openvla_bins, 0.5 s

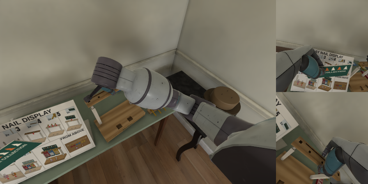R -142 -13 628, 20 46 86, -63 -62 48, 16, tips 21 34 153, 23 85 154, 9 56 79. L -492 229 398, 56 8 83, 65 57 -50, 0, tips 22 -51 153, 25 -69 154, 9 -56 79. Base. Camera 1511, 0 -65 -76

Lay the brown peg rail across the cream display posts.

128 130 129 128 127 128 3 128 128 128 128 128 128 128 128 128 128 128 128 128 128 128 0 128 128 128 128 128 128 128 128 128 128 128 128
